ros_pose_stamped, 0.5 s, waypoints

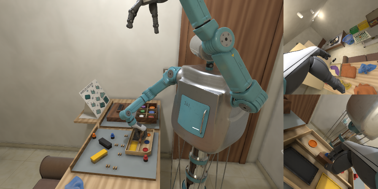R 259 -315 68, 0 0 -100, -77 64 0, 9, tips 16 33 124, 23 57 125, 7 57 125. L 441 8 828, 20 0 -98, -98 0 -20, 96, tips 15 12 123, 21 -106 124, 4 -106 125. Base. Camera 801 566 847, -49 -78 -39, -85 53 -1
right_pose: {position: {x: 0.2588, y: -0.3153, z: 0.0684}, orientation: {x: 0.426, y: -0.905, z: 0.000, w: 0.001}}
right_gripper: {position: 0.0090}
right_thumb: {thumb_x: 0.0156, thumb_y: 0.0329, thumb_z: 0.1235}
right_index: {index_x: 0.0232, index_y: 0.0570, index_z: 0.1251}
right_middle: {middle_x: 0.0070, middle_y: 0.0568, middle_z: 0.1248}
left_pose: {position: {x: 0.4410, y: 0.0083, z: 0.8280}, orientation: {x: -0.703, y: 0.704, z: -0.073, w: 0.069}}
left_gripper: {position: 0.0960}
left_thumb: {thumb_x: 0.0152, thumb_y: 0.0120, thumb_z: 0.1231}
left_index: {index_x: 0.0212, index_y: -0.1057, index_z: 0.1242}
left_middle: {middle_x: 0.0041, middle_y: -0.1062, middle_z: 0.1253}
base: {forward: 0.0000, left: 0.0000, turn_left: 0.000}

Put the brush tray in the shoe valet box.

right_pose: {position: {x: 0.2631, y: -0.3448, z: 0.1263}, orientation: {x: 0.358, y: -0.934, z: 0.001, w: 0.001}}
right_gripper: {position: 0.0000}
right_thumb: {thumb_x: 0.0172, thumb_y: 0.0475, thumb_z: 0.1186}
right_index: {index_x: 0.0217, index_y: 0.0490, index_z: 0.1221}
right_middle: {middle_x: 0.0062, middle_y: 0.0491, middle_z: 0.1211}
left_pose: {position: {x: 0.4408, y: 0.0084, z: 0.8280}, orientation: {x: -0.703, y: 0.704, z: -0.073, w: 0.069}}
base: {forward: 0.0001, left: 0.0001, turn_left: 0.000}
